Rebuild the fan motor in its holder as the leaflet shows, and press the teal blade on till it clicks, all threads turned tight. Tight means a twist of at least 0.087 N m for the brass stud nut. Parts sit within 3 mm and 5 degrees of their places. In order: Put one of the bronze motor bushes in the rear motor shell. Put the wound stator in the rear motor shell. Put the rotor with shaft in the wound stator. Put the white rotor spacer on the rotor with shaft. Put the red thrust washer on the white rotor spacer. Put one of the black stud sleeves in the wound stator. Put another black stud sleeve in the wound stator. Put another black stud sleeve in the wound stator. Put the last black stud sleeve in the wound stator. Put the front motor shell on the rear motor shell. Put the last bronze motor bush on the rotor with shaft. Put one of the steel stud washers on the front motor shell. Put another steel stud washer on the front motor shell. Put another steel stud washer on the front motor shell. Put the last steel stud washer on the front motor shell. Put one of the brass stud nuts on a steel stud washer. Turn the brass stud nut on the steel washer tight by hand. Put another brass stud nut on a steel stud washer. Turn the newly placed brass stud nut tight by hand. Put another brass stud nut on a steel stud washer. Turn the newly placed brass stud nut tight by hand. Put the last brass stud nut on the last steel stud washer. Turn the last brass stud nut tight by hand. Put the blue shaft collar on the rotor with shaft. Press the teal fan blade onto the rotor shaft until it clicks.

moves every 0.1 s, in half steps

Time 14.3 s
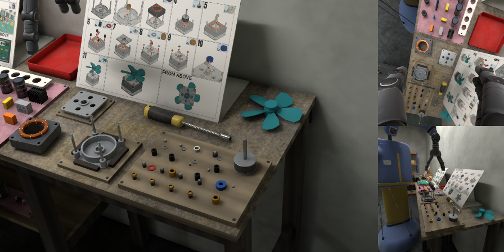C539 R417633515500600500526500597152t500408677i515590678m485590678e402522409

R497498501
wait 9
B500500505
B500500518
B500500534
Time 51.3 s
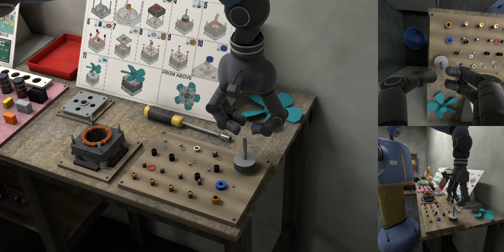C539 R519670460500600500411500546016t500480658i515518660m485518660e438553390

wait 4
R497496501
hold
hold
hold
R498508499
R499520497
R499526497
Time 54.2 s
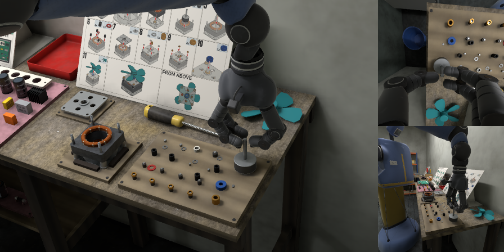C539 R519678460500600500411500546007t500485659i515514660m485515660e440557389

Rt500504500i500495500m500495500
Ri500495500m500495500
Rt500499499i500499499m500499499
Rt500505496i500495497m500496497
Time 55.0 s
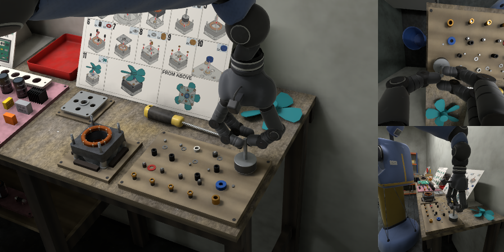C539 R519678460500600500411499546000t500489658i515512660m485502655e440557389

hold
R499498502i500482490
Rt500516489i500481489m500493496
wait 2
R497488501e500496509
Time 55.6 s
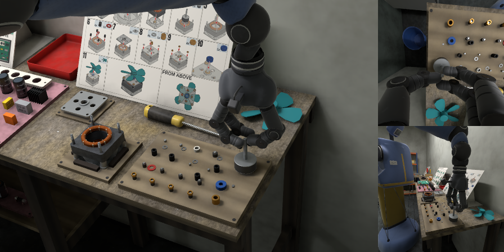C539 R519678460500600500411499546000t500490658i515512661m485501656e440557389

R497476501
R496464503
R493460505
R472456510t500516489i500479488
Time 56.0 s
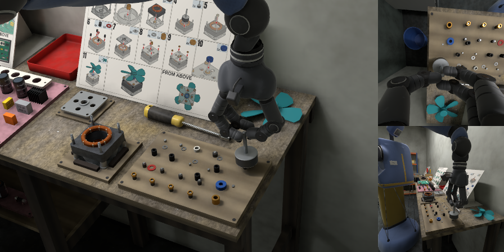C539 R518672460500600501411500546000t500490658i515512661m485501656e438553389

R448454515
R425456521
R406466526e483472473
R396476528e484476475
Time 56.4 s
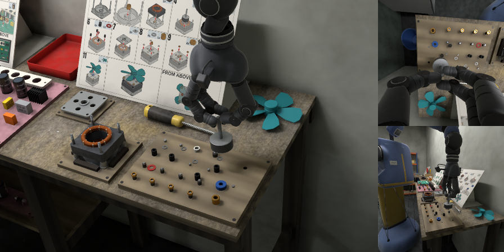C539 R503665464501600500411500546000t500490659i515512662m485501657e434546383

R395478529e486480476
R393480528e489486478
R392478530e489486483
R392480530e490488485
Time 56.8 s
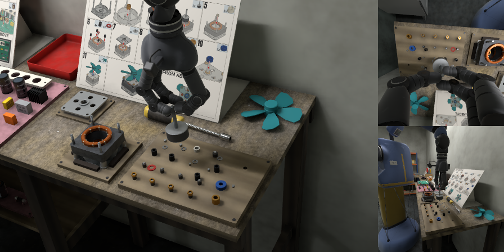C539 R484661468501600500411501546000t500490659i515512662m485501657e431541377

R395480529e491488491
R395478529e491486495
R395480529e494488499
R405482528e496492500
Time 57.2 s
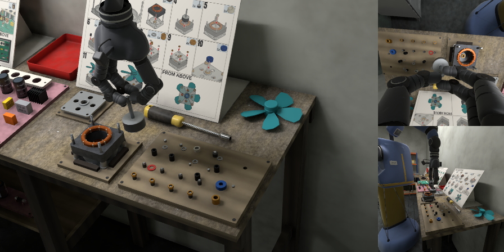C539 R458657475501600500411501546000t500490659i515512662m485501657e428537375

R416486525t500516489i500478486m500492495e498494504
R429494521e501498507
R442502519e503502506
R459510512
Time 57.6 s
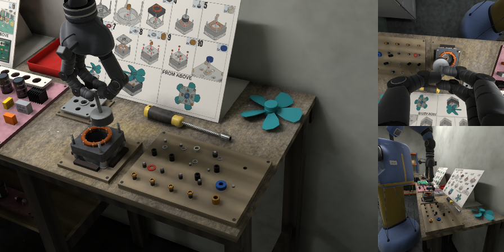C539 R443657479501600500411500546000t500490659i515512662m485500657e428536377

R475514509
R485514506
R491510504
R495506502
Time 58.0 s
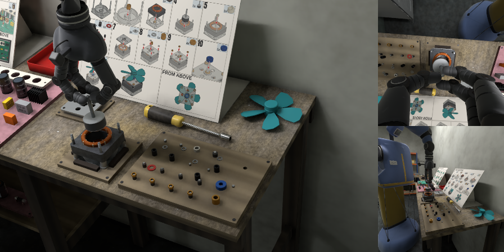C539 R440660480500600500411500546000t500490659i515512662m485500657e429538378

R496504503
R499502502
R499500502
hold
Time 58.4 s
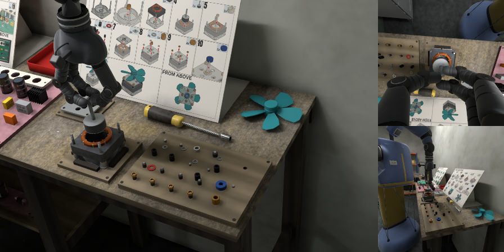C539 R440662480500600500411500546000t500490659i515512662m485500657e430539378

hold
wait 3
R496498503
R493500505
R493502505
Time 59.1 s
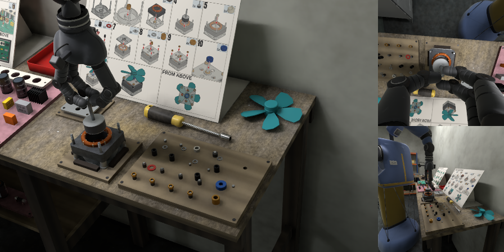C539 R439662480500600500411500546000t500490659i515512662m485500657e430539378

R495504504
R497506501t500516490i500478485
R497508501
R497508501
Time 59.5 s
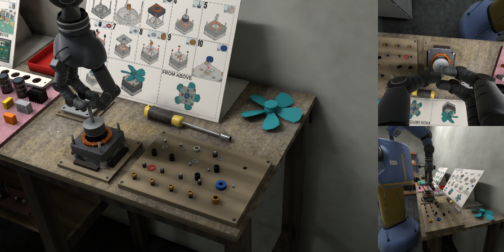C539 R439664480500600500411500546000t500490659i515512662m485500657e431540378

R496508503
R496508503
R497508501
R499506502
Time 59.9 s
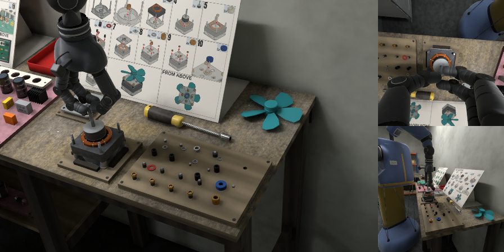C539 R439667480500600500411500546000t500490659i515512662m485501657e432542379

R499506502
R497506501
R497508501i500477484
R497508501e502504505
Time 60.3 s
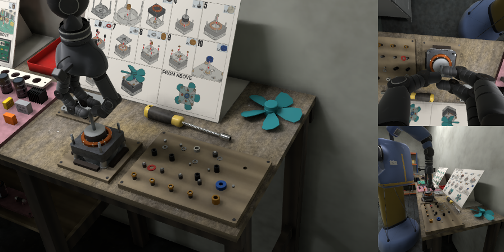C539 R439669480500600500411500546000t500490659i515512662m485501657e433544379

R498506504
R498506504
R497506501
R497508501
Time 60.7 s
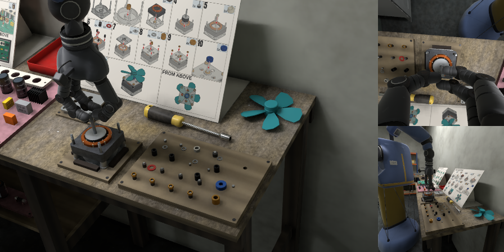C539 R439672480500600500411500546000t500490659i515512662m485501657e433544380

R497508501
R497508501
R497506501
R498506504
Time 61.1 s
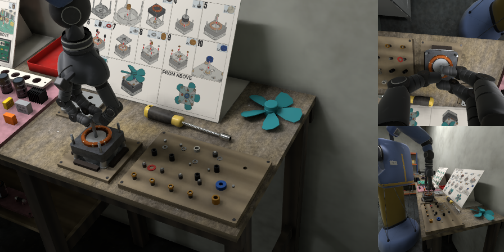C539 R439674480500600500411500546000t500490659i515512662m485501657e434546380

R498508504
R497506501
R497496501
hold
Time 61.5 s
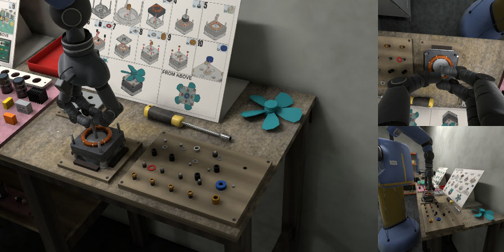C539 R439675480500600500411500546000t500490659i515512662m485500657e434547380

hold
hold
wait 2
Rt500516491i500476483
R497500501t500512493i500482488m500494496
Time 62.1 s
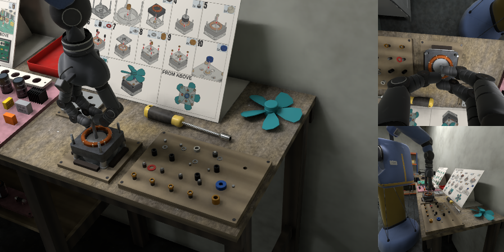C539 R439675480500600500411500546000t500490659i515512662m485500657e434547380

Rt500504498i500493496m500498499
Rt500499500i500501500m500501500
Rt500498500i500502500m500502500
Rt500496500i500504500m500503500
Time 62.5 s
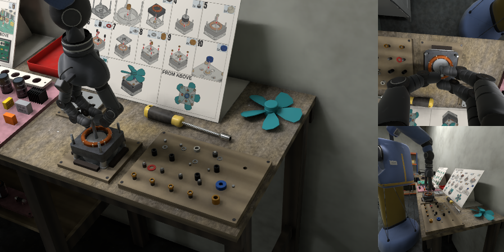C539 R439675480500600500411500546000t500488660i515512662m485502657e434547380

Rt500496500i500505500m500505500
Rt500492499i500508499m500514501
Ri500504499m500514502
hold
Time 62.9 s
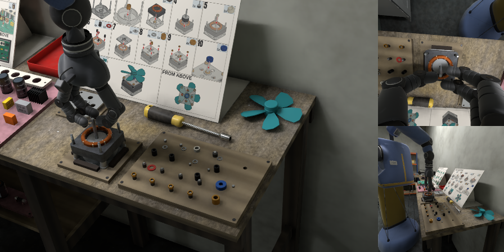C539 R439675480500600500411500546012t500481659i515519661m485513658e434547380

Rt500499500i500500499m500506502
hold
hold
hold
hold
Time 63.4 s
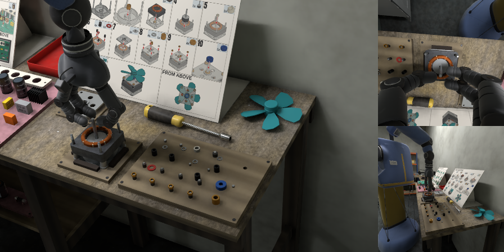C539 R439675480500600500411500546016t500480659i515519660m485518660e434547380

R499482502
R499464502
R504456502
R511460501t500499500
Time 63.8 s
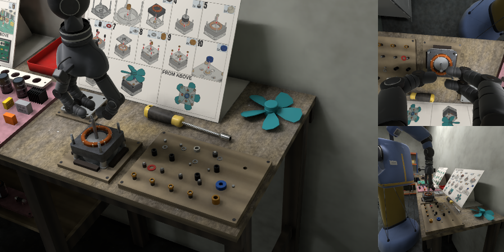C539 R439669480500600500411500546016t500480659i515519660m485518660e433544379

R532476499500496500500
R554494497500494500500e499498502
R575512495498492499500
R589522496498490499500
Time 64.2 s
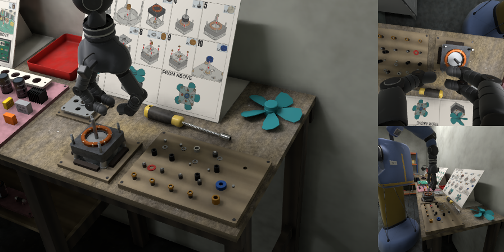C539 R453668479500600500409500541017t500479659i515519660m485518660e432543379

R594528494500488500500
R597528494501488498500e515526515
R597528494499490497500e515524522
R594526494499490497500e515524526
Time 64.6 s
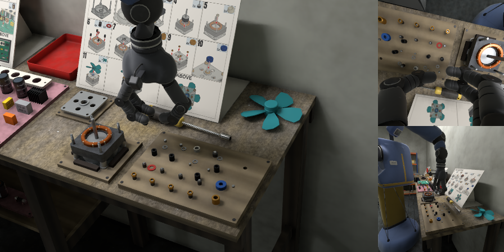C539 R474675478499600500406499534017t500479659i515519660m485518660e435548383

R585526494499490497500e514524524
R575524493499492497500e514524524
R559522496502492496500e514524521
R547524498502494496500
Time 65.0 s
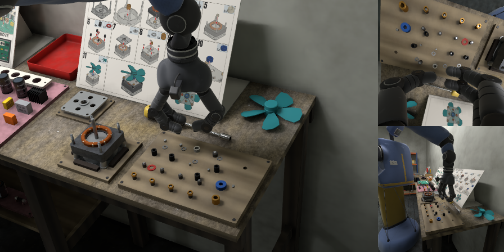C539 R490680476499600500404499528017t500479659i515519660m485518660e438552388

R530522500
R515520501499498497500
R506516501
R502512501
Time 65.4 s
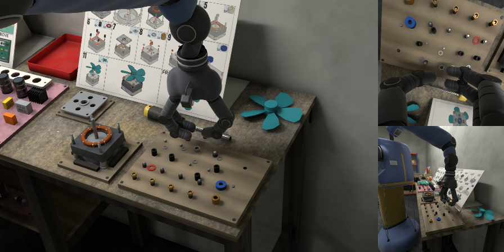C539 R494685476500600500404500526017t500479659i515519660m485518660e440556390

R499506502
R496504503
R496502503
R499502502
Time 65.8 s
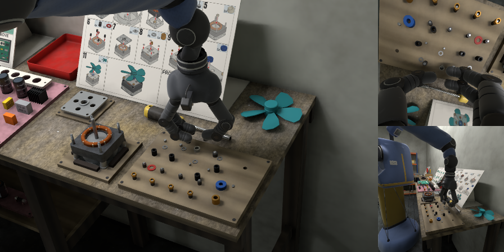C539 R494686476500600500404500526017t500479659i515519660m485518660e440557390

R499500502
hold
hold
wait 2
R496506500
